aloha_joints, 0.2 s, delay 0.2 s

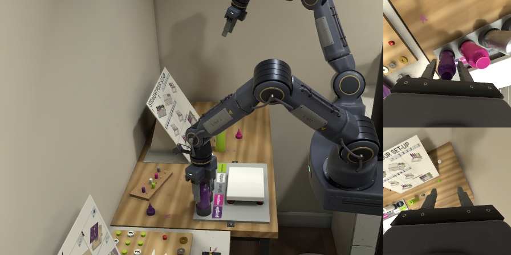R joints -2 22 -34 58 2 70 -18, 550 -480 414, 40 -9 -91, -22 -97 0, 52. L joints 9 44 6 92 -35 47 -3, 513 240 87, 0 0 -100, -39 -92 0, 52. Torso joints 577. Base. Camera 226 1345 951, 24 -85 -48, -97 -24 -6
[0.153, 0.777, 0.111, 1.606, -0.602, 0.827, -0.046, 0.48, -0.036, 0.391, -0.598, 1.017, 0.038, 1.221, -0.314, 0.47, 0.577, 0.000, 0.000, 0.000]

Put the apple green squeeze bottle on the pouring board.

[0.144, 0.685, 0.135, 1.614, -0.566, 0.911, -0.074, 0.48, -0.101, 0.379, -0.603, 1.067, -0.004, 1.221, -0.253, 0.51, 0.577, 0.000, 0.000, 0.000]
